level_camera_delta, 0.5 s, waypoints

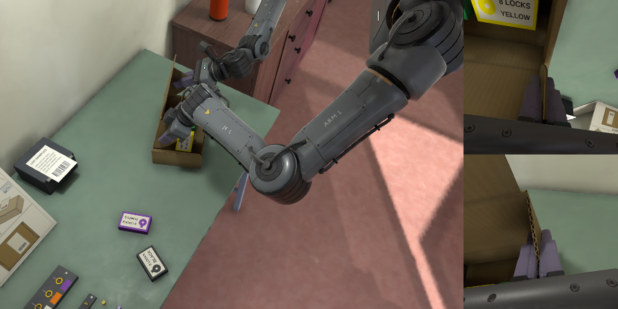R -72 907 895, -86 51 6, 7 0 100, 6. L -94 924 686, -49 87 5, -11 -1 -99, 6. Base. Camera 1830, 9 82 57, 99 -11 0

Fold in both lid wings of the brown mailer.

R519517497501507535494 L516515501506493535494 B500500500
